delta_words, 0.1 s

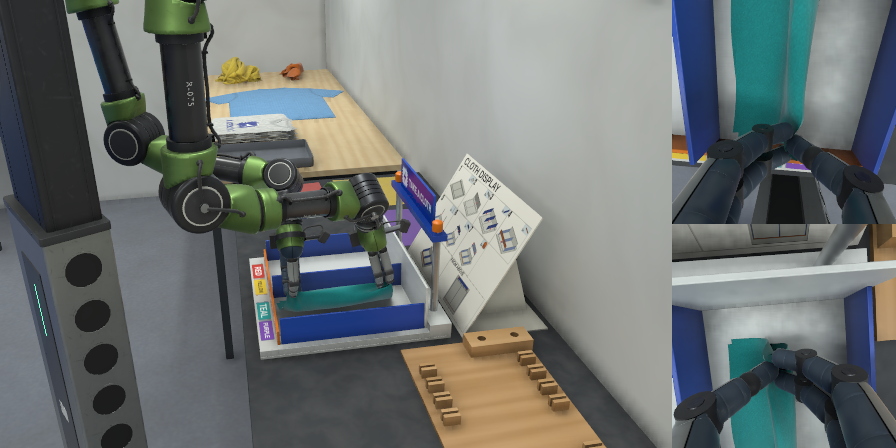R 89 704 1268, 24 97 -2, 17 -6 -98, 0, tips 0 -13 143, 12 -1 142, -12 -2 145. L -108 703 1243, 0 100 1, 17 1 -99, 0, tips 0 11 145, 12 -1 147, -12 0 146. Base. Camera 795, -1 41 91, 100 2 0

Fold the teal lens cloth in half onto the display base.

R right 3 down 12 near 10 tipnear 2t500516492i500495498m500485492 L right 3 down 13 near 12 tipaway 0t500476487i500519489m500518489 B500500500
